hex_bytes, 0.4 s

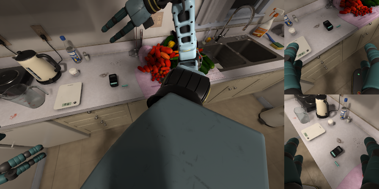R -84 157 401, -77 55 32, 38 -2 93, 112, tips 19 -66 131, 19 66 131, -19 66 131, -19 -66 131. L -329 278 24, 23 51 83, 93 14 -34, 112, tips 19 66 131, 19 -66 131, -19 -66 131, -19 66 131. Camera 617, 0 84 54, 100 0 0

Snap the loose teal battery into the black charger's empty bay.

7CF83D86C7DB7D782D2D980089A80080076680080076680080089A800800800800800800800000800800800800800800800800800800800800
